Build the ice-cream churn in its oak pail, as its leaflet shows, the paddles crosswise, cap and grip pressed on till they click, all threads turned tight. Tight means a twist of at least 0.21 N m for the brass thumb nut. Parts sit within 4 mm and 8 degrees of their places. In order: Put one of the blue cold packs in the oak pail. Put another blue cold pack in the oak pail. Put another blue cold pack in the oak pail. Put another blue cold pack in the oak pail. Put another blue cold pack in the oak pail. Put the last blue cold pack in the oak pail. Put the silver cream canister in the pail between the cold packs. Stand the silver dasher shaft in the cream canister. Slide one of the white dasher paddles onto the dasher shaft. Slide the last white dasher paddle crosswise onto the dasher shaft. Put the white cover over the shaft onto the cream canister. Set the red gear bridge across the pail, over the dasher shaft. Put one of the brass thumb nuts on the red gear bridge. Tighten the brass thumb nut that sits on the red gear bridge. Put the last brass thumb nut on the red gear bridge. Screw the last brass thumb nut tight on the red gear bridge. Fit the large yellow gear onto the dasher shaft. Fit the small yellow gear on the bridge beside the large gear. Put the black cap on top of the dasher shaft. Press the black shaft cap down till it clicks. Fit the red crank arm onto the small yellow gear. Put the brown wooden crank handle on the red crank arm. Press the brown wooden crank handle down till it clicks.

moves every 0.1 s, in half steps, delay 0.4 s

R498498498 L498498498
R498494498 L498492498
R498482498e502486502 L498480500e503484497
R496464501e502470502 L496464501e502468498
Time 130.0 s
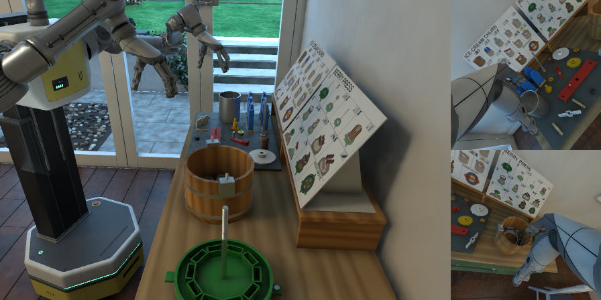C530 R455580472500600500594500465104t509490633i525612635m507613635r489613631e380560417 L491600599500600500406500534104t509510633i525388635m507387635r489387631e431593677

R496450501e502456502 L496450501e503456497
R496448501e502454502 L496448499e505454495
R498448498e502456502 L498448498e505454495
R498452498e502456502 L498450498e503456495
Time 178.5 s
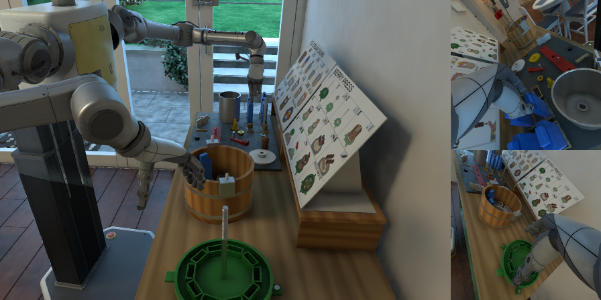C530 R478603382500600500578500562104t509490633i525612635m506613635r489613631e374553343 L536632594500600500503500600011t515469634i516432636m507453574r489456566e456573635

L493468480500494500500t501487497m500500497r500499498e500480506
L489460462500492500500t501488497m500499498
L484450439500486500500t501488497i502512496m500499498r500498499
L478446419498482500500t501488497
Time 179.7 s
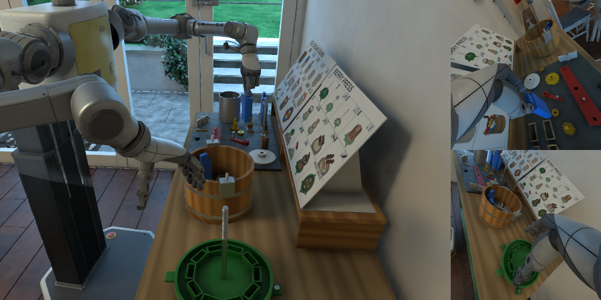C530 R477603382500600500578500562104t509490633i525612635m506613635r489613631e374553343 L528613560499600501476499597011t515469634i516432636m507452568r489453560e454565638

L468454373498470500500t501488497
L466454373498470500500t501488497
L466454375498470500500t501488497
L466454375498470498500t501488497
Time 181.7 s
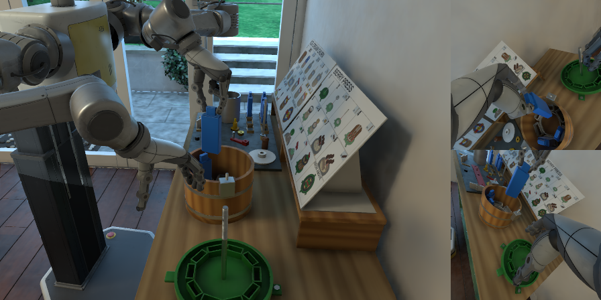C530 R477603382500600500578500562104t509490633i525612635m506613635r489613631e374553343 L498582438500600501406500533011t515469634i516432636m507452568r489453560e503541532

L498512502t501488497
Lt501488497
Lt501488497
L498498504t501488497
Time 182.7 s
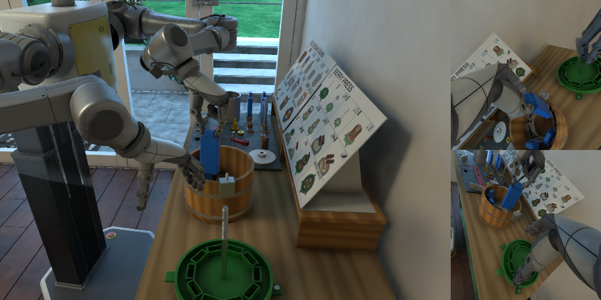C530 R478603382500600500578500562104t509490633i525612635m506613635r489613631e374553343 L497594435500600500405500531011t515469634i516432636m507452568r489453560e502550528

Lt501488497
Lt501488497
L498500502t501488497
L498506504t501488497
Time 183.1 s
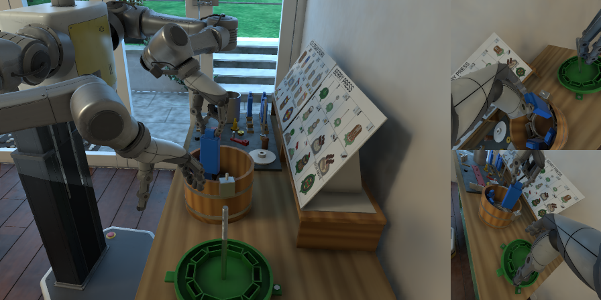C530 R478603382500600500578500562104t509490633i525612635m506613635r489613631e374553343 L497594436500600500405500531011t515469634i516432636m507452568r489453560e502550529

L498516504498498500500t501488497e500508502
L498530504t501488497e500516504
L498544504498500500500t501488497e498530502
L498558504496500500500t501488497e498538506
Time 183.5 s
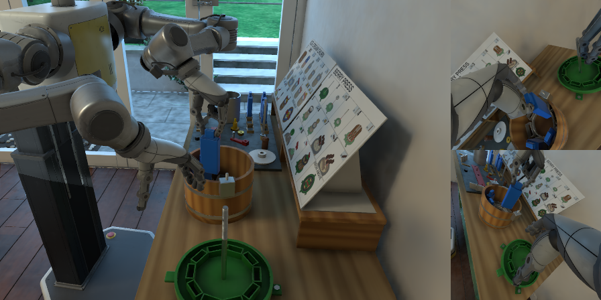C530 R478603382500600500578500562104t509490633i525612635m506613635r489613631e374553343 L497595435500600500405500531011t515469634i516432636m507452568r489453560e502551529

L498568504t501488497
L498572504t500488497
L498568504t500488497
L498560504t500488497
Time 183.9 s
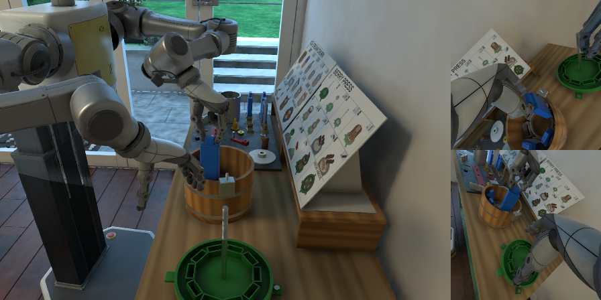C530 R477603382500600500578500562104t509490633i525612635m506613635r489613631e374553343 L497601436500600499405500530011t515469634i516432636m507452568r489453560e502554529

L496550502t500488497
L498540502t500488497e494522496
L498532502t500488497e496514498
L498528504t500488497
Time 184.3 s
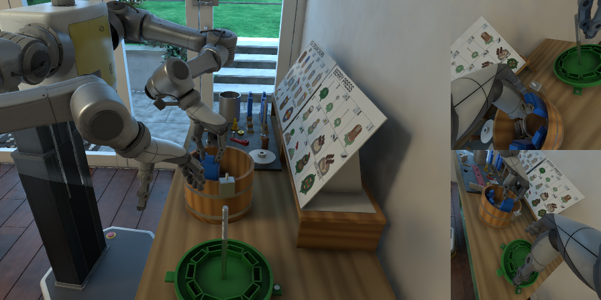C530 R478603382500600500578500562104t509490633i525612635m506613635r489613631e374553343 L497616436500600498405500530011t515469634i516432636m507452568r489453560e501563530

L498522504t500488497
L500518504t500488497
L498514502t500488497
L498510502t500488497
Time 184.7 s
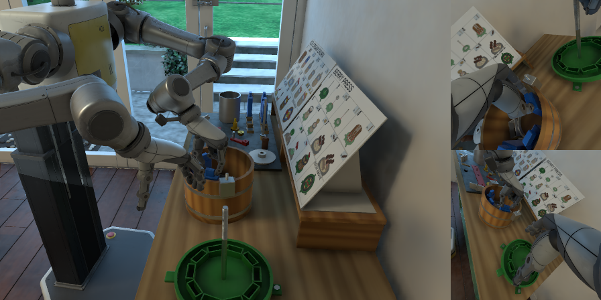C530 R477603382500600500578500562104t509490633i525612635m506613635r489613631e374553343 L497626436500600498405500530011t515469634i516432635m507452568r489453560e500569530

L498504502t500488497
L498500502t500488497
Lt500488497
Lt500488497
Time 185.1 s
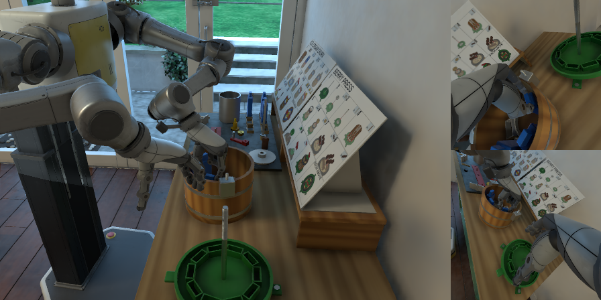C530 R478603382500600500578500562104t509490633i525612635m506613635r489613631e374553343 L497630436500600498405500530011t515469634i516432636m507452568r489453560e499572531

Lt500488497
Lt500488497e496514500
Lt500488497e486550506
Lt500488497e474580507
Lt500488497e464590501
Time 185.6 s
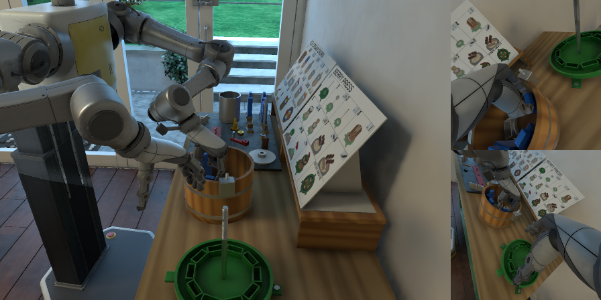C530 R477603382500600500578500562104t509490633i525612635m506613635r489613631e374553343 L497631436500600498405500530011t515469634i516432635m507452568r489453560e499572531

Lt500488497e460586499
Lt500488497e460576497
Lt500488497
Lt500488497e488516496
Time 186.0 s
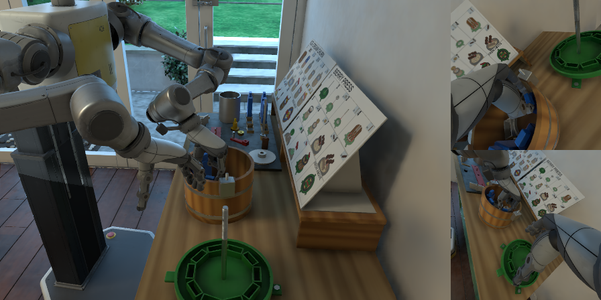C530 R478603382500600500578500562104t509490633i525612635m506613635r489613631e374553343 L497631436499600498405500530011t515469634i516432635m507452568r489453560e496581532

Lt500488497
Lt500488497
Lt500488497
Lt500492498i501508498
